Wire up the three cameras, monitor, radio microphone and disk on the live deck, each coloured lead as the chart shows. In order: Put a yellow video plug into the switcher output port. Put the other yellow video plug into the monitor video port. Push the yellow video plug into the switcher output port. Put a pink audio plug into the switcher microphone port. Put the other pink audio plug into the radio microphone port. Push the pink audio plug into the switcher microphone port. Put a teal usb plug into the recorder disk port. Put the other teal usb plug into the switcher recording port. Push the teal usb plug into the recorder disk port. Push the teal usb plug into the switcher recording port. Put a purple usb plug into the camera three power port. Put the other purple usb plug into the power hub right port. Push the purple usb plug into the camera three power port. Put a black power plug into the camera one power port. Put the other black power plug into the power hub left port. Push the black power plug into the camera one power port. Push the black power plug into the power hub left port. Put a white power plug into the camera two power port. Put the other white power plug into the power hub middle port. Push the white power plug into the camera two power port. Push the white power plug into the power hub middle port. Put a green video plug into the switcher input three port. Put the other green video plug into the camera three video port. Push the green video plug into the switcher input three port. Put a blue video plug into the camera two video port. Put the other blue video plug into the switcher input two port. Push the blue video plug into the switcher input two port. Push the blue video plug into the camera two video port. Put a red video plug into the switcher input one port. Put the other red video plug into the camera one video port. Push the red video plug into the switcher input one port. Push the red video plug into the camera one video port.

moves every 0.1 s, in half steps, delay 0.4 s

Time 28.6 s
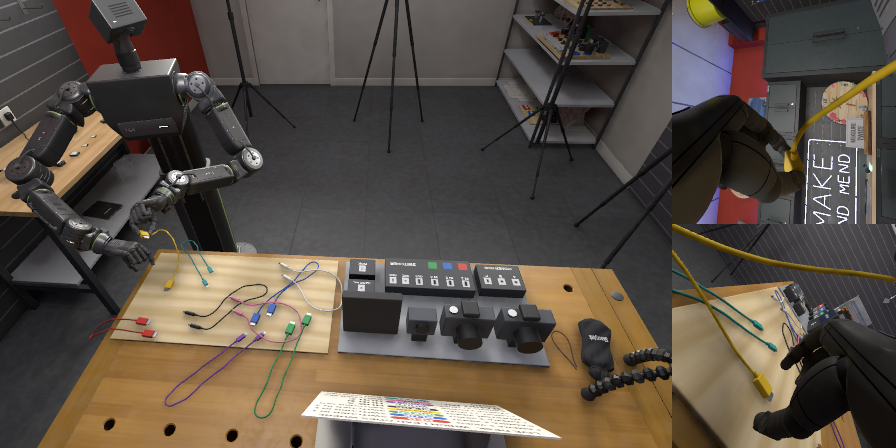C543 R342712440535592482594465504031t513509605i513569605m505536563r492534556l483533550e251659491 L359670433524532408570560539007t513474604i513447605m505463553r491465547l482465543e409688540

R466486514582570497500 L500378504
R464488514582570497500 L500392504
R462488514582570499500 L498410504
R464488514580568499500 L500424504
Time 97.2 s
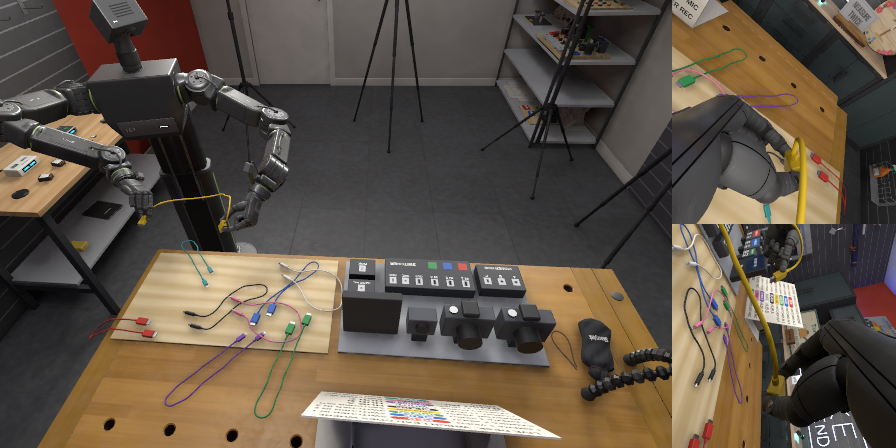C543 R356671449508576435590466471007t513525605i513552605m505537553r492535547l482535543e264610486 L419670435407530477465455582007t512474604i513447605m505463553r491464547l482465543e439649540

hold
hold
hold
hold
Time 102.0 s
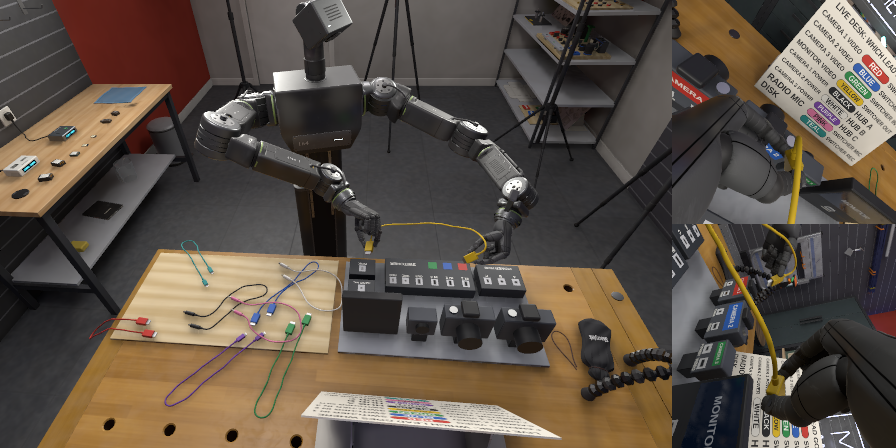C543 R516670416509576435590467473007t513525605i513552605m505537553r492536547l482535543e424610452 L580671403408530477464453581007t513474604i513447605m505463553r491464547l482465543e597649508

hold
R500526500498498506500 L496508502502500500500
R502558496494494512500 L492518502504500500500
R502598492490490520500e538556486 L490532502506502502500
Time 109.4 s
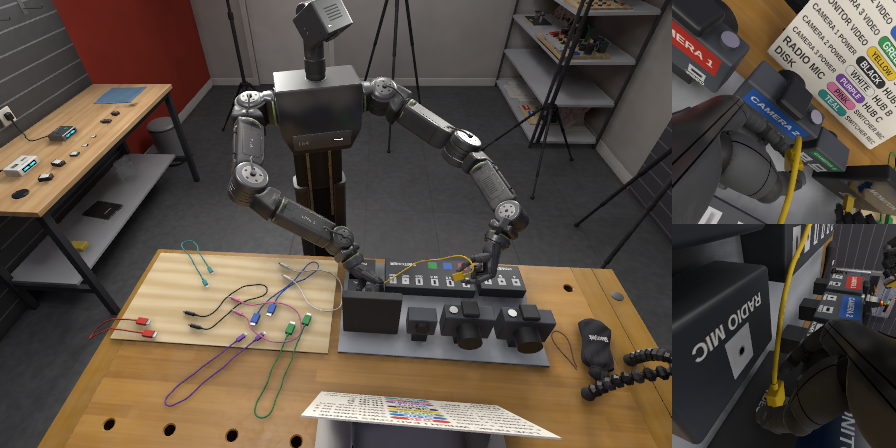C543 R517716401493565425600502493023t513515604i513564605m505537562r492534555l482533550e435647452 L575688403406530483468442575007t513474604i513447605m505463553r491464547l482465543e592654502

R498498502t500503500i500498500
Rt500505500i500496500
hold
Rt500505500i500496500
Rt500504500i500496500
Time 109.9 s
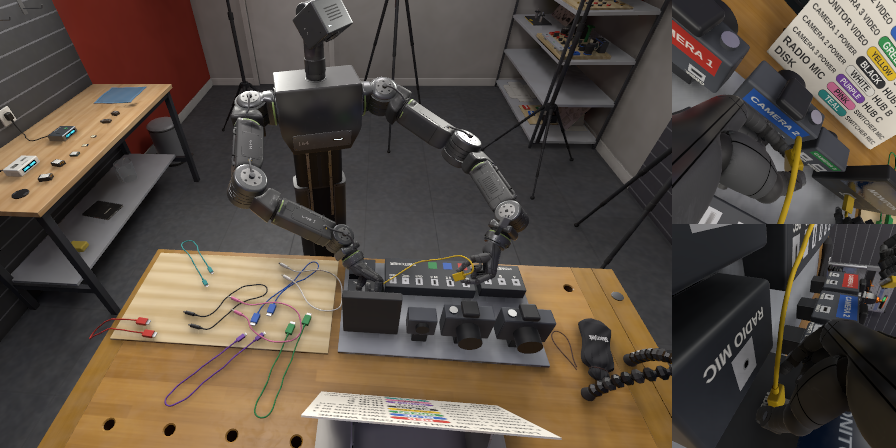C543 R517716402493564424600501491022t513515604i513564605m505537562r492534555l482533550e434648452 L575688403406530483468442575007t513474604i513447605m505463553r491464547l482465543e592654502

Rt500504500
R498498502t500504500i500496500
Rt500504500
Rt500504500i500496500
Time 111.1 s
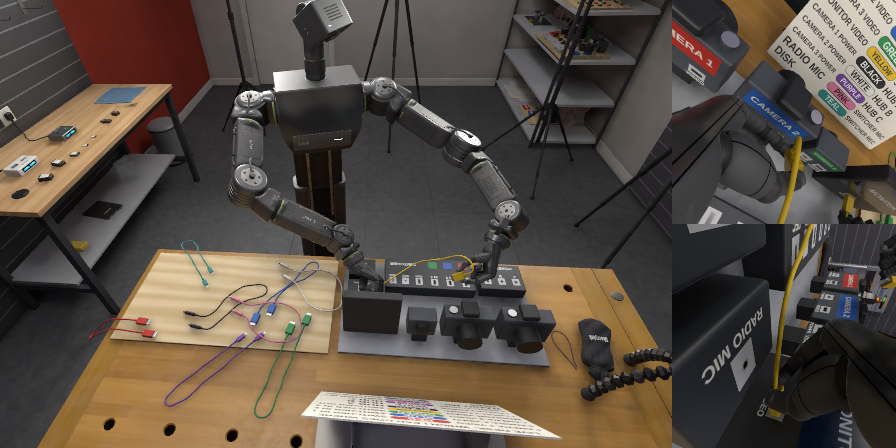C543 R517716402493564424600501491000t512531605i513550605m505537562r492534555l482533550e434648452 L575688403406530483468442575007t513474604i513447605m505463553r491464547l482465543e592654502

Rt502515494i503485494m500500497l501500498
Ri502486495r500500497l501500498
Rm500500497l501500498
Rr500500498l500500498
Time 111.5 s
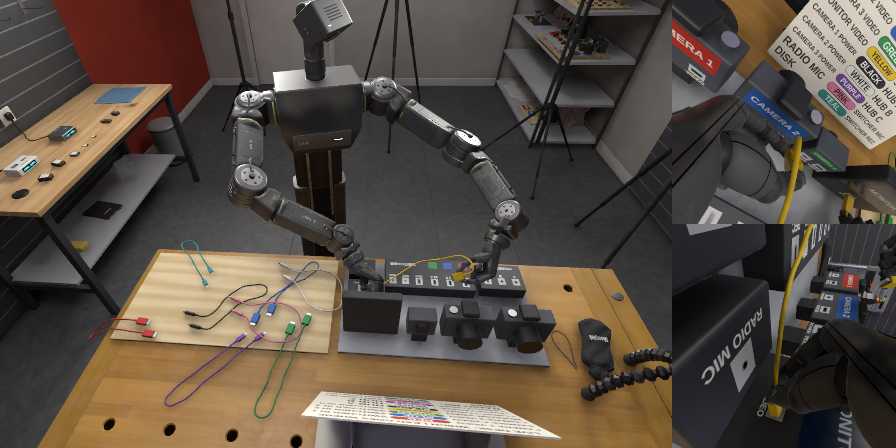C543 R517716403493564424600501491000t513533605i513550606m505537562r492534555l482533550e434648452 L575688403406530483468442575007t513474604i513447605m505463553r491464547l482465543e592654502

Rm500500497r500500498l500500498
hold
Rm500500497r500500498l500500498
hold
Rm500500498r500500498l500501498
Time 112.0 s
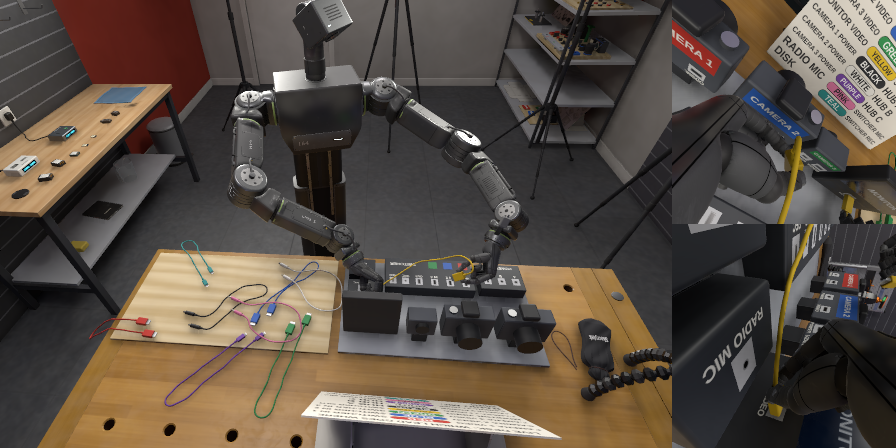C543 R517716402492564424600501491000t513533605i513548605m505537557r492534551l482533546e434648452 L575688403406530483468442575007t513474604i513447605m505463553r491464547l482465543e592654502

hold
R498498500m500501498r500501498
R498498498
R498496496
R498496492
R498496488r499501499l500501499
R496498484
R494498480
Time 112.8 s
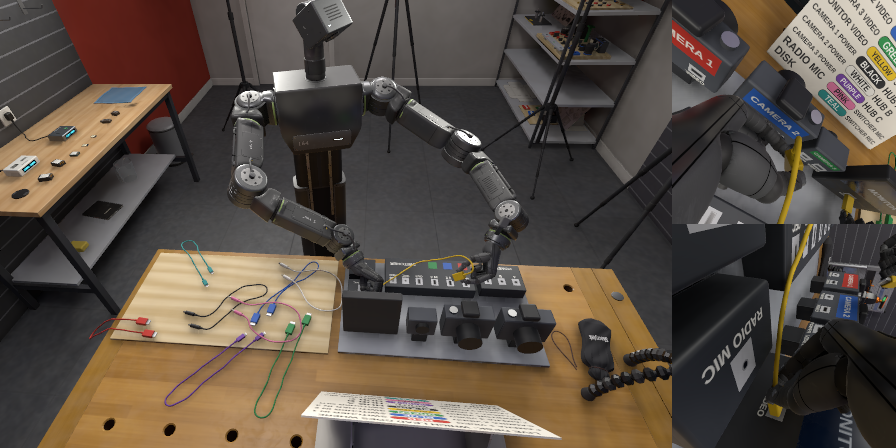C543 R517716402493564424600501491000t513533605i513547605m505538553r492534548l482534543e434648452 L575688403406530483468442575007t513474604i513447605m505463553r491464547l482465543e592654502

R494500478
R494500478
R492500478
hold
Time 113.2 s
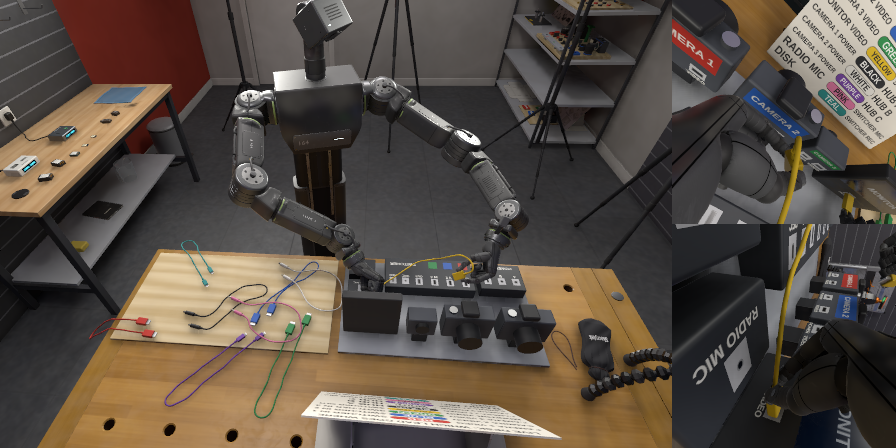C543 R517716402493565424600501491000t513532605i514546605m505538553r491535547l482535543e435648452 L575688403406530483468442575007t513474604i513447605m505463553r491464547l482465543e592654502

hold
R494500492t500515495i501492497r500501501l500500501
R494500502t500507497i500499499m500498503r500499502l501498502
R494500504t499497499i499506501m500499507r500499505l501499504
R494500504t499494499i498509501m500499508r500499507l501498506
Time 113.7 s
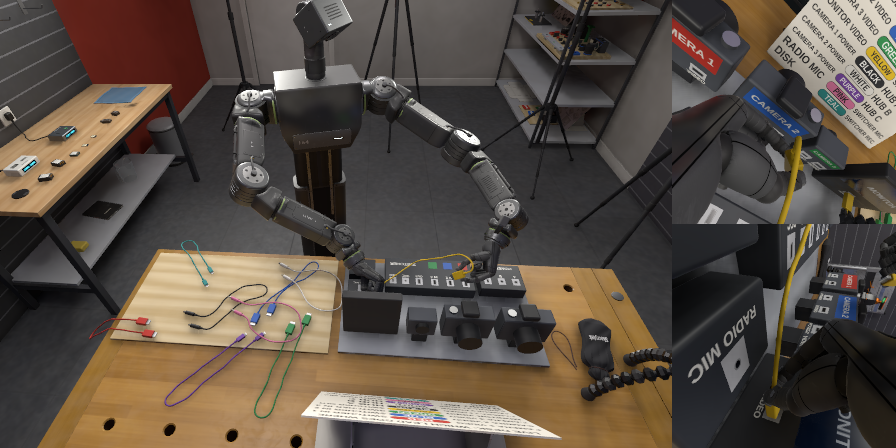C543 R518716402493565424600501492000t514531606i514545605m505538553r491535547l482535543e435648452 L575688404406530483468442575007t513474604i513447605m505463553r491464547l482465543e591654502

Rt499493499i498509501r500499506
Rt499495500i498509501
R498498502t500498500i498509501m500500502l500500501
Ri499504500
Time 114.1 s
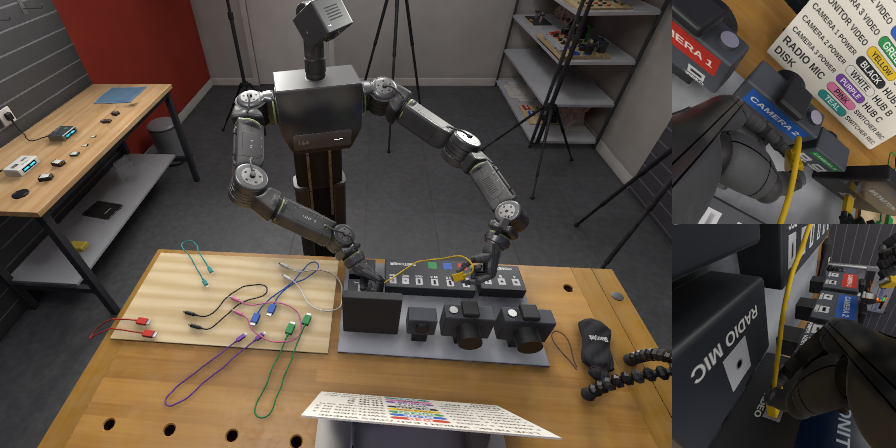C543 R517716402493565424600501491001t513529605i514548605m505537559r491534552l482533547e434648452 L575688402406530483468442575007t513474604i513447605m505463553r491464547l482465543e591654502

Ri500499500
hold
Ri500498500
hold
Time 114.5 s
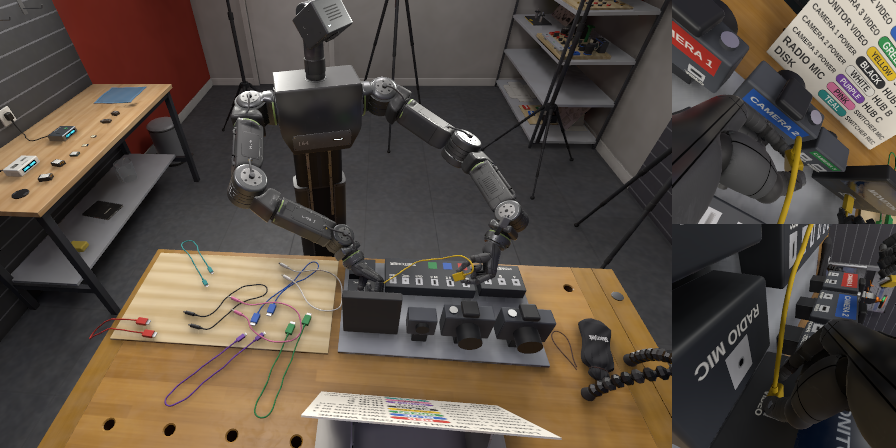C543 R517716402493564424600501491010t512524604i512557606m505537562r491533555l482532550e434648452 L575688403406530483468442575007t513474604i513447605m505463553r491464547l482465543e592654502

R496498504i500499500
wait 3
R500486520 L484502514490512490500
R504474540 L472508526480522478500
R516454564502500500500e502466492 L456516542468538464500
R525440578504500500500 L442520552458548456500
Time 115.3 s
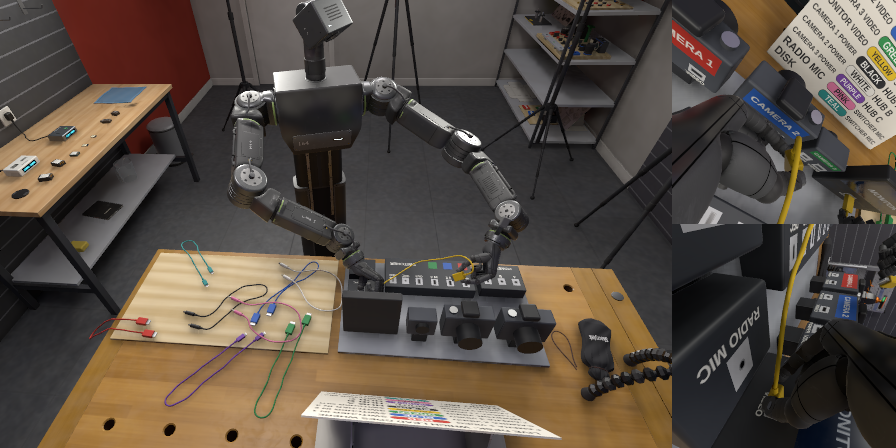C543 R517716402493564424600501491009t513524604i513554605m505537563r491533555l482532550e434648452 L575688403406530483468442575007t513474604i513447605m505463553r491464547l482465543e592654502

R537430586508502502500 L434524561452556450500
R547424590510502502500 L429526565448560446500
R555422586512502504500 L427532565448562444500
R557424582512502504500 L430542563450560448500
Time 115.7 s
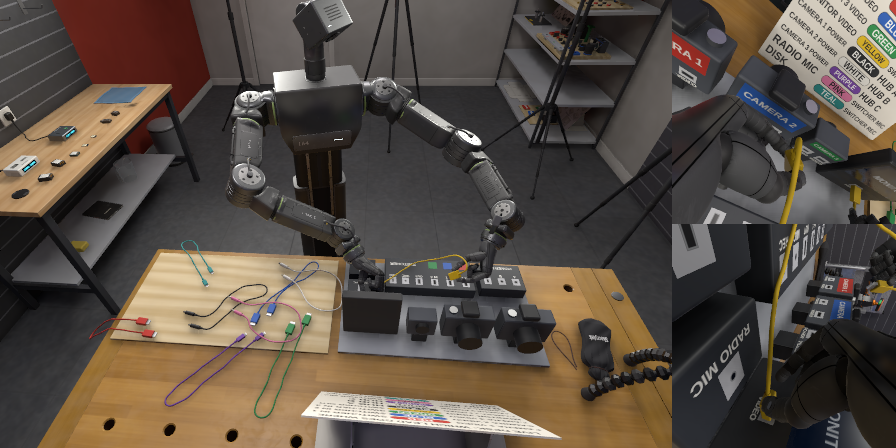C543 R518713407493564424600501491009t513524604i513554605m505537563r491533555l482532550e433646452 L572690406408537489470451582007t513474604i513447605m505463553r491464547l482465543e593655505

R551434570512500504500e554454504 L444554552462548460500
R542446558510500502500e544458504 L462562536474532472500
R526464536506500502500e532474504 L478548520
Re516488502 L488530510494508494500
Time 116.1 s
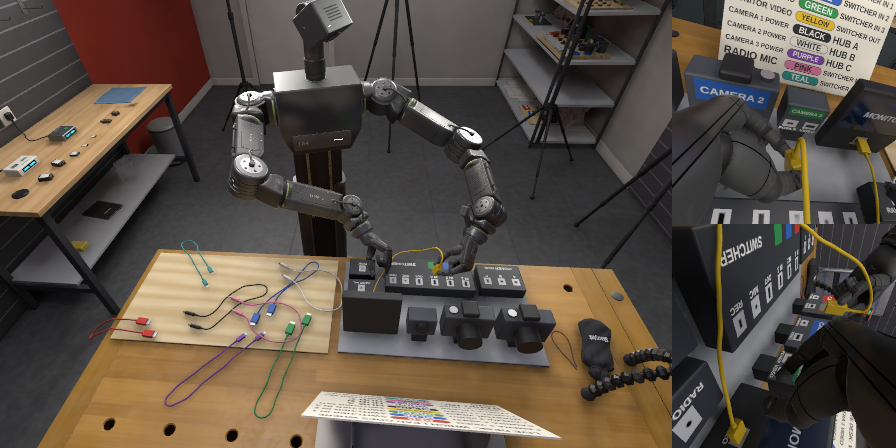C543 R525702420492568427599502490009t513524604i513554605m505537563r491533555l482532550e437639451 L562695416421562503489481598007t513474604i513447605m505463553r491464547l482465543e596658512

hold
hold
hold
hold
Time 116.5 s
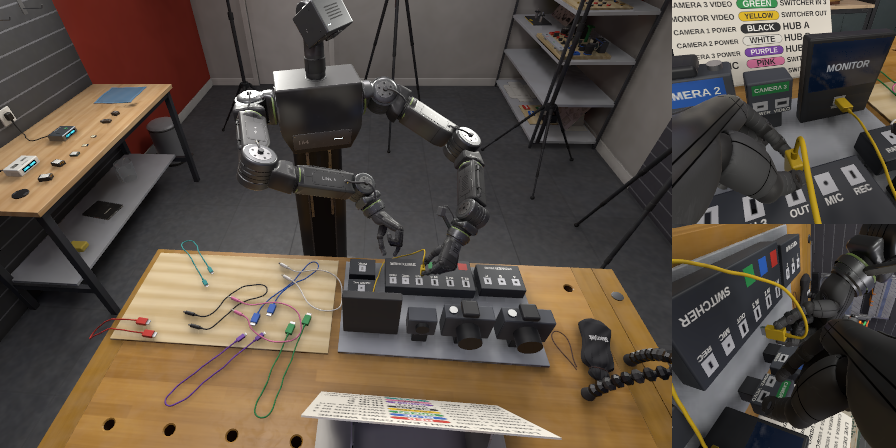C543 R532693430490571431599504490009t513524604i513554605m505537563r491533555l482532550e444632451 L556705422436576506508499600007t513474604i513447605m505463553r491464547l482465543e596661516

L498504502
L498510502500500502500
L498518502
L498520502498498504500
L498518502
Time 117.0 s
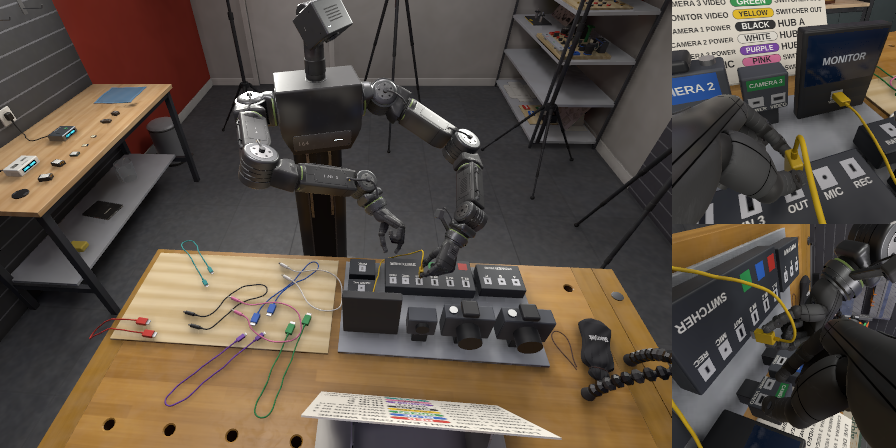C543 R533692431490572431599505490009t513524604i513554605m505537563r491533555l482532550e445631451 L555706422436577506510500600007t513474604i513447605m505463553r491464547l482465543e596662516

L498512502
L496510502500500500500
L496508502e496500492
L496510502
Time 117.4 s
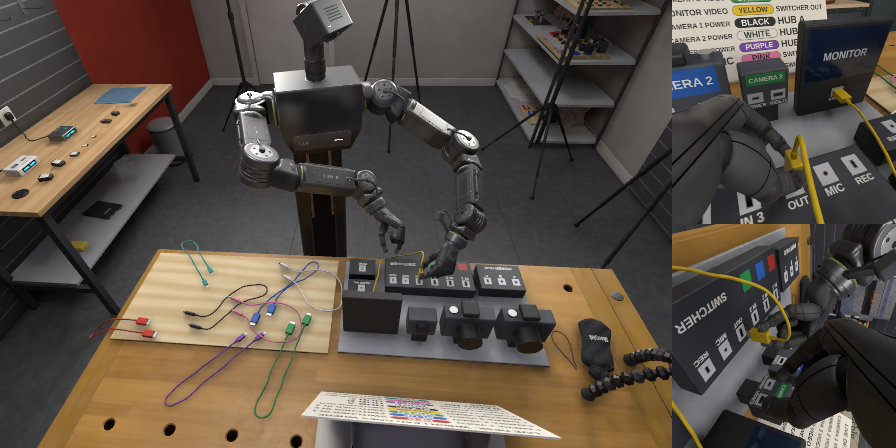C543 R533692431490572431599505490009t513524604i513554605m505537563r491533555l482532550e445631451 L555708422435576506509500600007t513474604i513447605m505463553r491464547l482465543e595663516

L498512502
L498514502
L496516502
R498500502 L496514502
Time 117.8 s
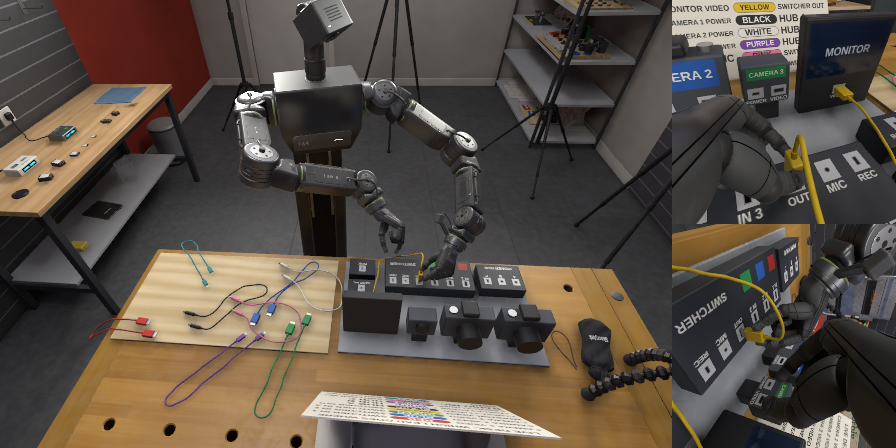C543 R533692431490572431599505490009t513524604i513554605m505537563r491533555l482532550e445631451 L555710422434575505509501600007t513474604i513447605m505463553r491464547l482465543e595664516

hold
Lt499482494i503519493
L496510504
hold
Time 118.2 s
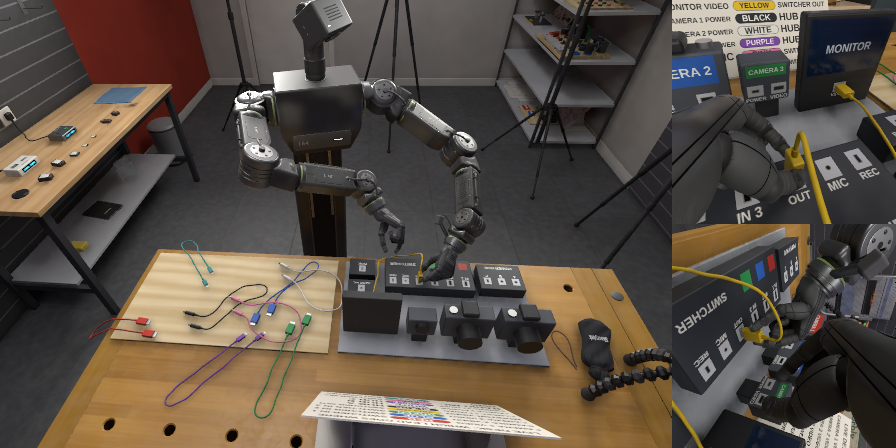C543 R533692431490572431599505490009t513524604i513554605m505537563r491533555l482532550e445631451 L555712422434575505509501600007t515474604i513447605m505463553r491464547l482465543e594664515

hold
hold
L498504504t498491497i500510497
L498498504t500500499i500501500
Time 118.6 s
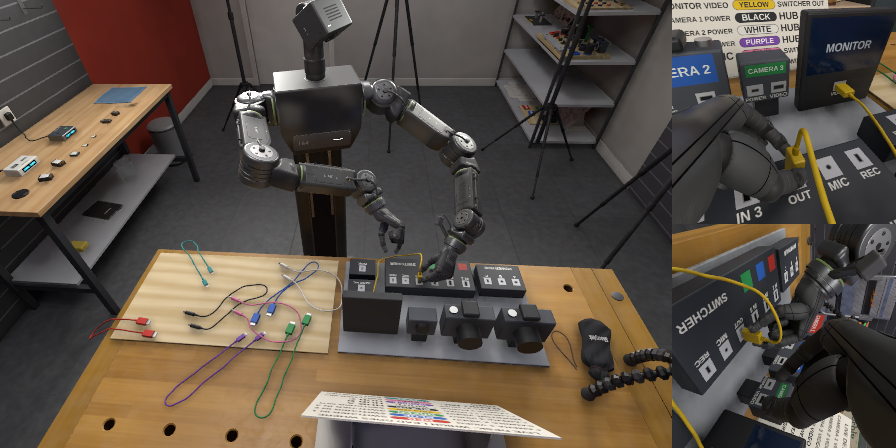C543 R533692431490572431599505490009t513524604i513554605m505537563r491533555l482532550e445631451 L555712422434575505509501600007t516474604i515447605m505463553r491464547l482465543e594665515

Lt500501500i500499500
L498498502t500501500i500499500
Lt500502500i500498500
Lt500502500i501498500
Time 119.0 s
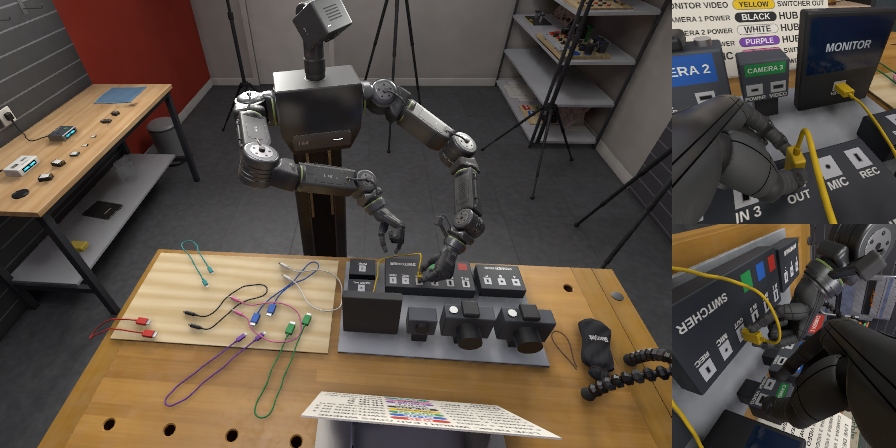C543 R533692431490572431599505490009t513524604i513554605m505537563r491533555l482532550e445631451 L555712422434575505509501600007t516474604i515446605m505463553r491464547l482465543e594665515

Lt499509500i500492500m500501504r500500502l500500502
Lt498508501i499493500m500501506r500501503l500501502
Li498495500m500501506r500502506l500502505
Lt498502500m500500505l500501503
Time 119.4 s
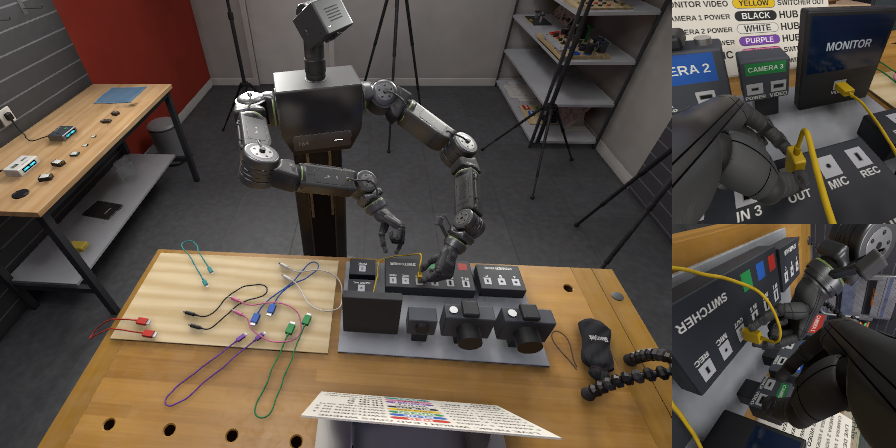C543 R533692431490572431599505490009t513524604i513554605m505537563r491533555l482532550e445631451 L555712422435575506509500600011t516476604i515444606m505463553r491464547l482465543e595665516

Lm500500504r500500503
Lr500500502l501500501
L496494502t499501500r500500502l501500501
L494486502l500500501
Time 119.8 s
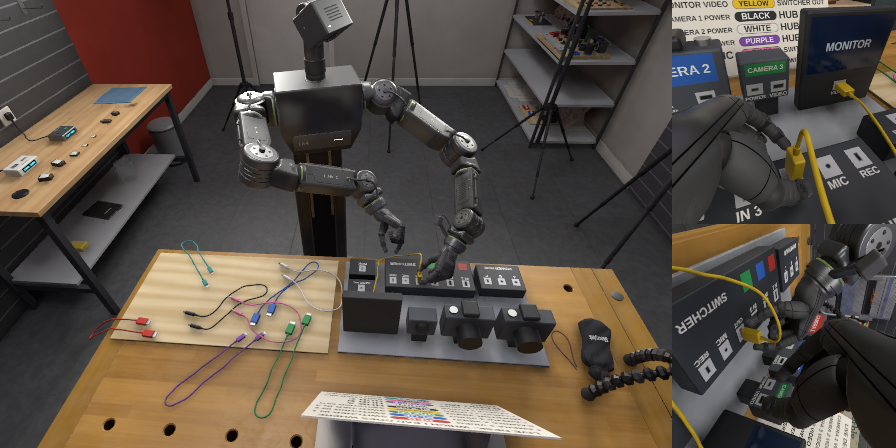C543 R533692431490572431599505490009t513524604i513554605m505537563r491533555l482532550e445631451 L555712422435575506509500600022t514484605i514437606m505464558r492465550l482467545e595665516

L492476500500500498500l500500501
L492466500500500496500r500500501l500500501
L492468500l500500501
L494476500
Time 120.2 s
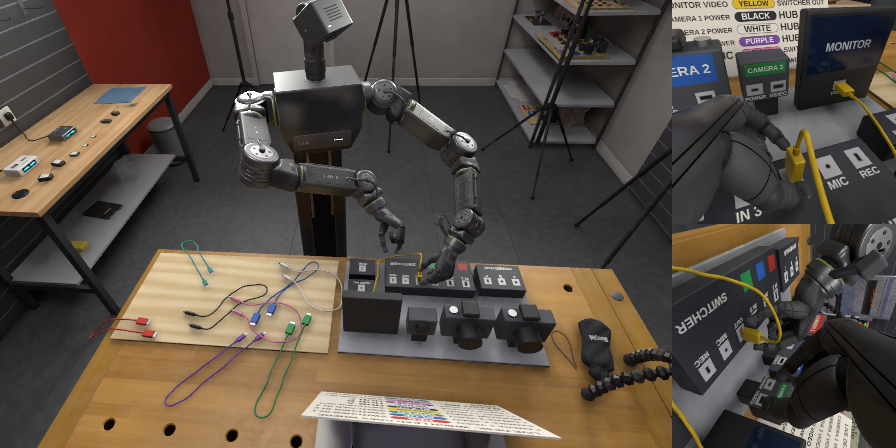C543 R533692431490572431599505490009t513524604i513554605m505537563r491533555l482532550e445631451 L555712422435575506509500600022t513485604i513437606m505464562r492466554l482467548e595664516

hold
L498494502l501500501
hold
hold
